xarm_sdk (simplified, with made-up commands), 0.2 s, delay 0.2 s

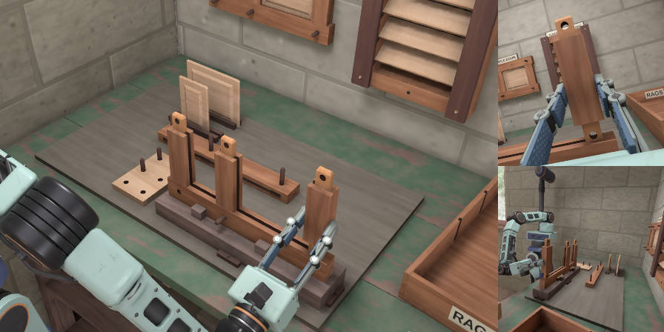R 234 -620 180, 89 -29 36, -31 -95 0, 44. Base. Camera -476 -742 878, 74 25 -62, 33 -94 2
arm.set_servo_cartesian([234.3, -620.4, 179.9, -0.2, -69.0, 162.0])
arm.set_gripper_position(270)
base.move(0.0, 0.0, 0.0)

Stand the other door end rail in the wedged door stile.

arm.set_servo_cartesian([235.8, -620.4, 145.6, -2.2, -70.8, 164.0])
arm.set_gripper_position(210)
